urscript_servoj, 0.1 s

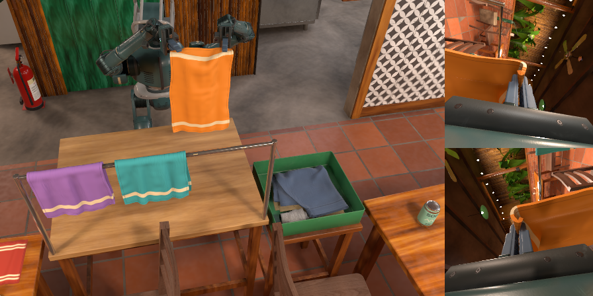R joints 123 6 -63 66 47 -67 -43, 568 49 1397, 94 33 -3, -3 0 -100, 4. L joints 148 43 -107 78 89 -42 -57, 588 229 1388, 97 -25 -6, 5 -1 100, 5. Torso joints 258. Base. Camera 1989 -109 2242, -70 17 -69, 22 98 1
servoj([2.1532, 0.0971, -1.0912, 1.1534, 0.8153, -1.1631, -0.7469]) # right
rq_move(245) # right
servoj([2.5798, 0.7480, -1.8653, 1.3555, 1.5457, -0.7297, -0.9981]) # left
rq_move(244) # left
set_torso([0.258])
set_base([0.000, 0.000, 0.0000])

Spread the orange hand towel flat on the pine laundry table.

servoj([2.1532, 0.0969, -1.0906, 1.1532, 0.8152, -1.1636, -0.7450]) # right
rq_move(255) # right
servoj([2.5799, 0.7477, -1.8649, 1.3547, 1.5473, -0.7310, -0.9981]) # left
rq_move(255) # left
